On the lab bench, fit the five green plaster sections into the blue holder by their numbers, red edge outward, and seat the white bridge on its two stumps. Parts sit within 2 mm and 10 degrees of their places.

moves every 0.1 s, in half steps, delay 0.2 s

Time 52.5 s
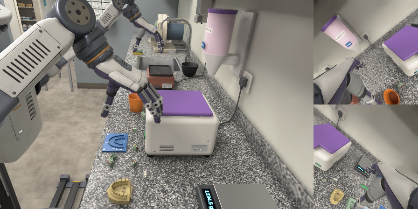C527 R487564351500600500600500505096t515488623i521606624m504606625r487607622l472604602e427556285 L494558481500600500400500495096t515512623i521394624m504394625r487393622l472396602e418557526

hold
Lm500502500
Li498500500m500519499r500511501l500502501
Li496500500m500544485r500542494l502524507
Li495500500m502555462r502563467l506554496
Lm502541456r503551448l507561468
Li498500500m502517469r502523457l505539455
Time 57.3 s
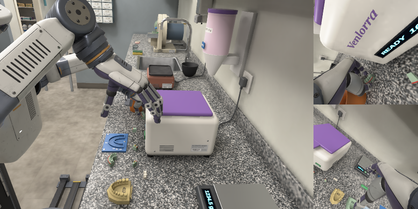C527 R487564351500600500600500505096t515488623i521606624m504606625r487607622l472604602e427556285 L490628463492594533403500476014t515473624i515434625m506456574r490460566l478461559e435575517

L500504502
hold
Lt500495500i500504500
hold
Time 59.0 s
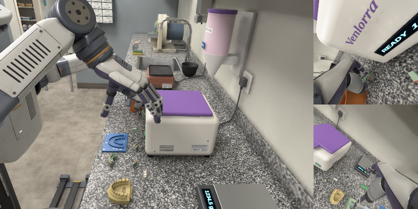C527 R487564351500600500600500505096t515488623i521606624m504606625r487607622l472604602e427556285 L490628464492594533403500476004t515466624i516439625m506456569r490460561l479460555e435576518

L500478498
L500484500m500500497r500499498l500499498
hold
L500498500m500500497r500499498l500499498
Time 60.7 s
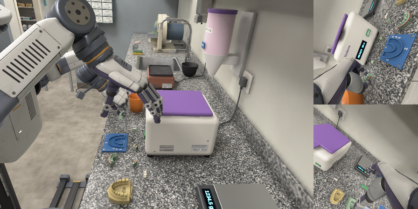C527 R487564351500600500600500505096t515488623i521606624m504606625r487607622l472604602e427556285 L466619443517594531410502543004t515466624i516439625m507455563r490457556l478458551e429571523

L502520433498570500500
L516526442496562499500
L523526450496556499500
L522522464496540499500e507510497
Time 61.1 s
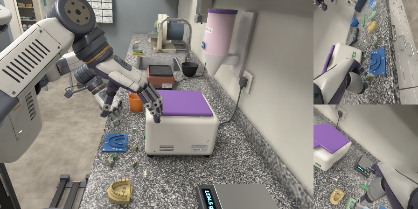C527 R487564351500600500600500505096t515488623i521606624m504606625r487607622l472604602e427556285 L463621429530593519442503581004t515466624i516439625m507455563r490457556l478458551e429574523

L517514477498526500500e507504495
L510506490498512500500
hold
hold
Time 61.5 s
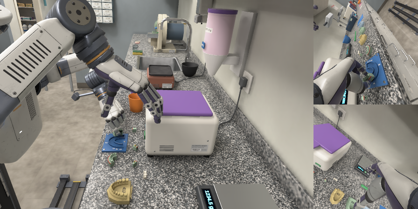C527 R487564351500600500600500505096t515488623i521606624m504606625r487607622l472604602e427556285 L467625421535593508469504595004t515466624i516439625m507455563r490457556l478458551e431577522

hold
Lt502490497
L502502500
L502506500
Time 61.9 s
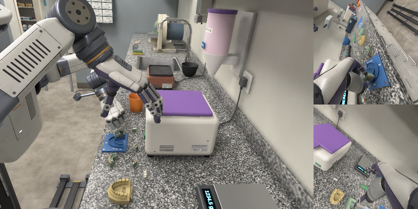C527 R487564351500600500600500505096t515488623i521606624m504606625r487607622l472604602e427555285 L467626420535593506470505595004t515466624i516439625m507455563r490457556l478458551e431577522

L502510500
L502508500500502500500
L500508500
L500508500
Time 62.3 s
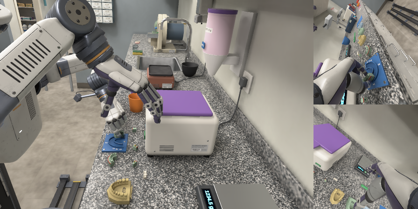C527 R487564351500600500600500505096t515488623i521606624m504606625r487607622l472604602e427555285 L468627420535594506470505595004t516466624i516439625m507455563r490457556l478458551e431578522

L500508500
L500506500
hold
hold
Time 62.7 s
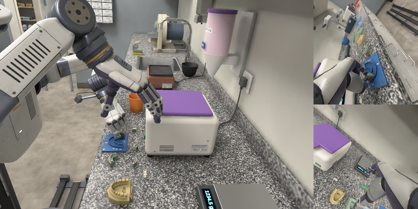C527 R487564351500600500600500505096t515488623i521606624m504606625r487607622l472604602e427555285 L468628420535593506471505596004t516466624i516439625m507455563r490457556l478458551e431579522

Lt501495499i500505499
Lt501500500i500501500
Lt500502500i500498500
Lt500503500i500497500
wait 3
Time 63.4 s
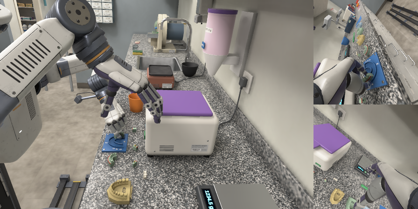C527 R487564351500600500600500505096t515488623i521606624m504606625r487607622l472604602e427556285 L468629420535594506471505596009t515469624i516436625m507455563r490457556l478458551e431579522

hold
L500494500t500501500
L500482498t500502500m500499503r500501502l500500503
L502468492499492504500i500499500m500501506r500502506l501502505
L502456482498482508500i499499500m500503506r500502504l501503504
L501460467495468515500t500502501i499498500m500501506r500502506l501502504
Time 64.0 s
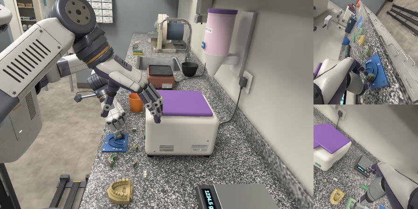C527 R487564351500600500600500505096t515488623i521606624m504606625r487607622l472604602e427555285 L468626420535594506471505595011t515471624i516435625m507455565r490457557l478458553e431578522

L500472453492452521500m500499504r500501505l500500502e547468438
L500488441486440526500m500499504l500500503e555472423
L501496435482430527500
L500500433478426526500r500500501
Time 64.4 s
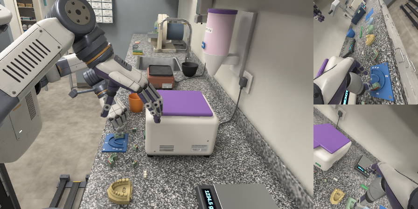C527 R487564351500600500600500505096t515488623i521606624m504606625r487607622l472604602e427556285 L467620413521597509446504584013t515473625i515433626m507456572r490460564l478460557e438573514

L498504432475426523500
L496508438474430519500
L497514446473436513500
L497516456478450510500e523512450
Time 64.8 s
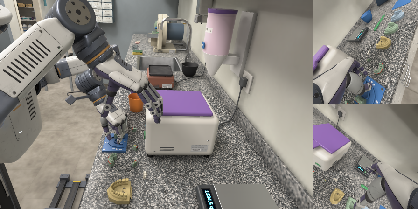C527 R487564351500600500600500505096t515488623i521606624m504606625r487607622l472604602e427556285 L466620399500600498411501546014t515473625i515433626m507456573r490460566l478461559e448571497

L498512471485466505500
L499506485491482502500
hold
L500500500500498500500
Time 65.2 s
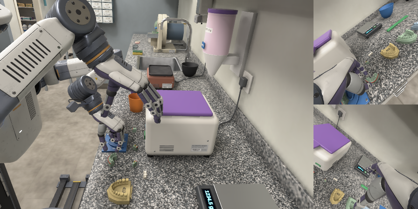C527 R487564351500600500600500505096t515488623i521606624m504606625r487607622l472604602e427555285 L466623390497599484401500515014t515473625i515433626m507456573r490460566l478461559e453574486

hold
hold
L500506498
L498514498
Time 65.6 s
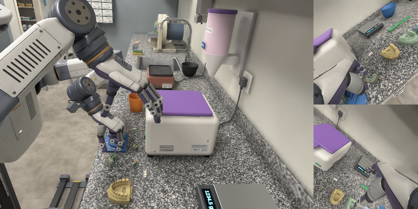C527 R487564351500600500600500505096t515488623i521606624m504606625r487607622l472604602e427555285 L466623390497599483401500513014t515473625i515433626m507456573r490460566l478461559e454574484

L499524496500502500500
L499528496
L499528496
L499520496
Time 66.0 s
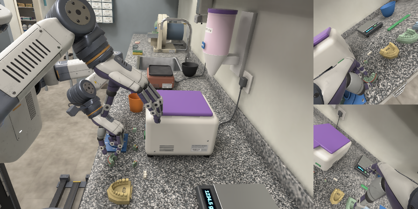C527 R487564351500600500600500505096t515488623i521606624m504606625r487607622l472604602e427555285 L465626389497599483401500514014t515473625i515433626m507456573r490460566l478461559e454576484

L499514496
L500510498
hold
hold
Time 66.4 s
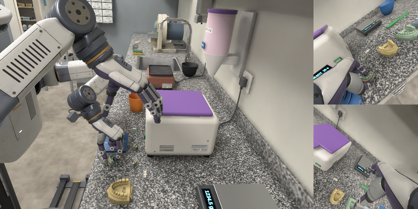C527 R487564351500600500600500505096t515488623i521606624m504606625r487607622l472604602e427555285 L465630388497599483401500514014t515473625i515433626m507456573r490460566l478461559e455579483

hold
Lt500493500i500506500
hold
Lt500493500i501506500
Lt500494500i501506500m500500501
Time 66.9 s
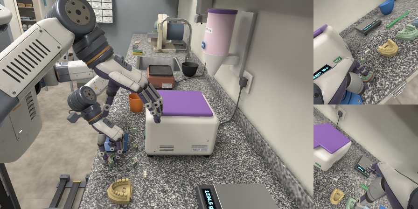C527 R487564351500600500600500505096t515488623i521606624m504606625r487607622l472604602e427555285 L465631388497599483401500514009t515470625i515436626m507456573r490460566l478461559e455579483

Lt500496499i500504499
Lt501492497i501508497m500500499r500500499l501500499
Lt501488496i502511496m500500497r500500497l501500497
Lt501487495i502512496
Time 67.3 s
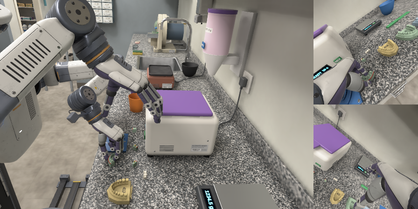C527 R487564351500600500600500505096t515488623i521606624m504606625r487607622l472604602e427555285 L465630388497599483401500514005t515467625i515439626m507456574r490460566l478461559e455579483

L498498500t501487496m500500497r500500497
L498494500m500500497r500500497l501499498
L500486500m500500497l501499498
L500478500m500500497r500500497l500499498
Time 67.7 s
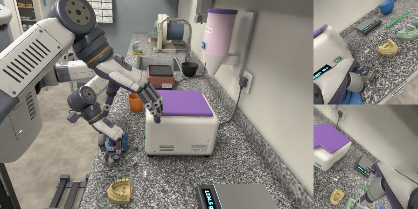C527 R487564351500600500600500505096t515488623i521606624m504606625r487607622l472604602e427555285 L465630388497599483401500514003t515466624i516439625m507456571r490460562l479461556e455579483

L500472500
L500472500m500500497r500499497l500500498
L500476500
L502480500m500500497r500499498l500499498e497482504
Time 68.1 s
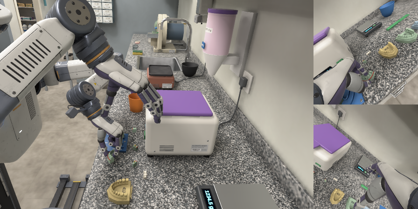C527 R487564351500600500600500505096t515488623i521606624m504606625r487607622l472604602e427555285 L465626388497599483401500514003t515466624i516439625m507456567r490460559l479459554e455577483

L500488500
Lm500499497r500499499
hold
hold
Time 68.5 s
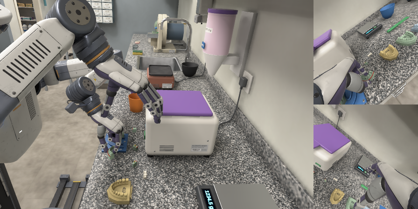C527 R487564351500600500600500505096t515488623i521606624m504606625r487607622l472604602e427556285 L465622388497599483401500514003t515466624i516439625m507456564r490459557l478459552e454574483

L498494510500494500500r500499499l500500499
L495490525500488500500
L489498553498476498500
L484510576499464496500
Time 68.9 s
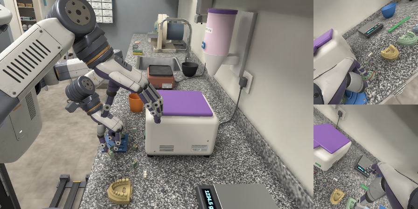C527 R487564351500600500600500505096t515488623i521606624m504606625r487607622l472604602e427556285 L465622390498599483401500512004t515466624i516439625m507455562r490458556l478458551e454573483

L480520586501460496500
L481522582500460498500e486502538
L487520563502470498500
L492512539502482498500
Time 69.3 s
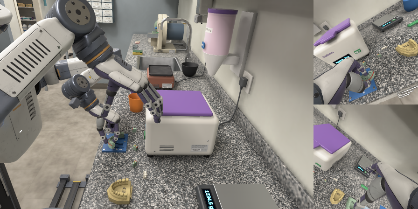C527 R487564351500600500600500505096t515488623i521606624m504606625r487607622l472604602e427556285 L462624405504598482401502487004t515466624i516439625m507455562r490458556l478459551e452574491

L496506518502490500500
L499502506
hold
hold
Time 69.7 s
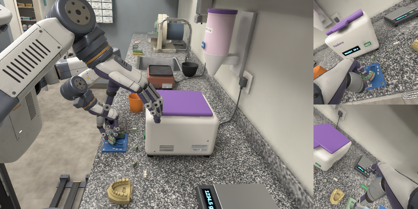C527 R487564351500600500600500505096t515488623i521606624m504606625r487607622l472604602e427556285 L460626412507598484403503475004t515466624i516439625m507455562r490458556l478459551e450574495

L502502500500502498500
L504504503
L504504503500500498500
L502504502
L502504500
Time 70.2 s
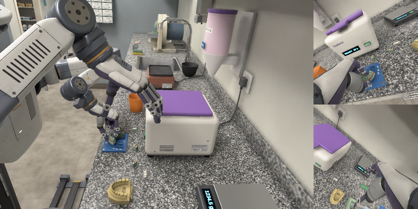C527 R487564351500600500600500505096t515488623i521606624m504606625r487607622l472604602e427556285 L461626412508598484403503476004t515466624i516439625m507455562r490458556l478459551e450575495

L500506500
L500508500
L500508500
L500506500
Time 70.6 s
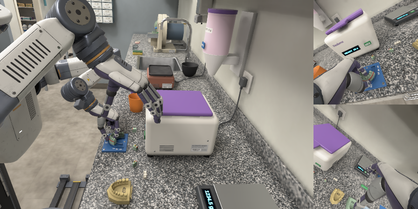C527 R487564351500600500600500505096t515488623i521606624m504606625r487607622l472604602e427556285 L461627413508598484403504475004t515466624i516439625m507455562r490458556l478459551e450575495

L500504500
hold
hold
R500494492 Lt501494498i501506498
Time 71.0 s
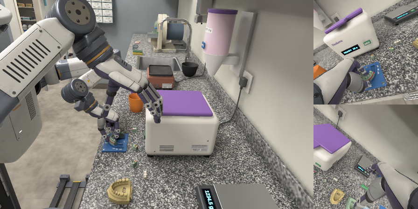C527 R487564351500600500600500505096t515488623i521606624m504606625r487607622l472604602e427556285 L461629413508598484403504475004t515466624i515439625m507455562r490458556l478459551e450576495

R498488481 L500500500t500501500i500501500
R493476464 L500490500t500502500i500498500
R490466449 L499476496500498500500t500504500i500496500
R487454434 L494460489502494500500t500504500i500496500e501452476
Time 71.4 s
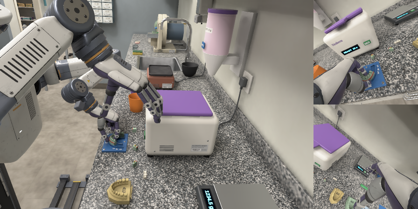C527 R487563349500600500600500505096t515488623i521606624m504606625r487607622l472604602e426556285 L461629413508598484403504475005t515466624i515438626m507455562r490458556l478459551e450576495

R485448423 L486456479505488503500t500501500i499500500m500500501e504428452
R484444419 L483466464511480504500t500504500i500498500m500501505r500502503l500501501e510422420
R486446420 L485482452513472507500t500503500m499500505r500502506l501502505e512430394
R488452428 L497492444514466509500m500503506r500501505l501501504e504432382
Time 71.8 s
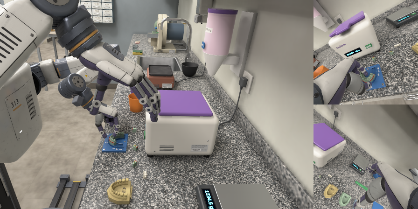C527 R484554337500600500600500505096t515488623i521606624m504606625r487607622l472604602e421556281 L460622411508599486404504471011t515470625i515435626m507455562r490458556l478459551e450568491

R490460439 L512498441516462510500m500501506r500500503l501501506e496438383
R492472458 L530500443516462511500m500499504r500500502e496468391
R495480474 L549500443514462513500m499499504r500500502l500501504
R500492490 L571502445512464513500r500500502l500500502
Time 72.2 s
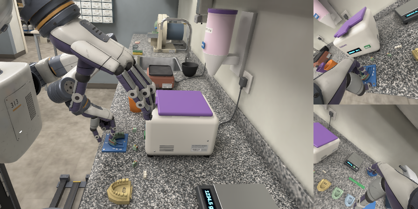C527 R482544322500600500600500505096t515488623i521606624m504606625r487607622l472604602e417555279 L459620400504600498413502450013t515473624i515433626m507457570r490459561l479460555e451554468

L587508446512464513500r500500502
L596512450510468512500m500500501r500500502e505550415
L592516458508472512500e504560423
L574514470505480507500r500500502
